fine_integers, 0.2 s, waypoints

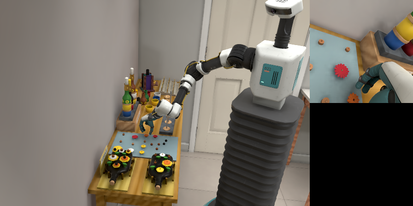R 211 -604 43, 0 0 -100, -5 -100 0, 36, tips 15 21 124, 24 73 126, 6 73 125, -10 40 66, -21 39 60. Base. Camera 1440 233 977, -75 -48 -45, -55 83 4
21054,-60444,4319,-31372,712,3,3650,1519,2110,12422,2391,7254,12560,619,7267,12517,-958,4003,6572,-2132,3863,5989,0,0,0

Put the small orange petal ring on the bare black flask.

20685,-60935,3323,-31384,793,18,3670,1546,2124,12419,2388,7170,12560,616,7247,12514,-966,4022,6541,-2110,3862,5990,-8,-3,-2
